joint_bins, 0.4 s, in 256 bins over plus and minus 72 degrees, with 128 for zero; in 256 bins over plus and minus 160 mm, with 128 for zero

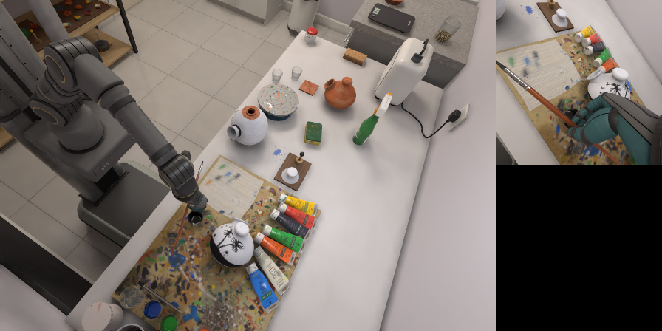R joints -14 34 -23 89 17 54 -23, 507 -18 885, -49 -9 -87, 86 12 -50, 7, tips 13 33 104, 18 50 105, 4 54 105. Torso joints 504. Base. Camera 750 -212 1633, -18 46 -87, 87 49 8

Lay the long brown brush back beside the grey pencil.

154 136 139 120 144 106 95 14 128 128 128 128 128 128 128 128 128 128 128 128 128
